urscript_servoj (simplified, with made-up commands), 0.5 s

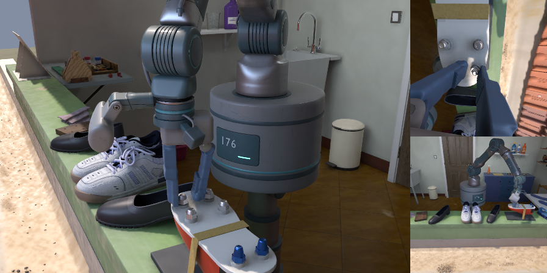R joints -17 43 94 0 43 149, 596 170 144, 0 -1 -100, 74 -67 0, 24. Torso joints 327. Base. Camera 1060 598 470, -74 -59 -33, -62 79 -1
servoj([-0.2953, 0.7497, 1.6475, -0.0065, 0.7468, 2.6031])
rq_move(188)
set_torso([0.327])
set_base([0.000, 0.000, 0.0000])

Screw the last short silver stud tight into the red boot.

servoj([-0.2991, 0.7632, 1.6142, -0.0001, 0.7745, 1.9125])
set_base([0.000, 0.000, 0.0002])
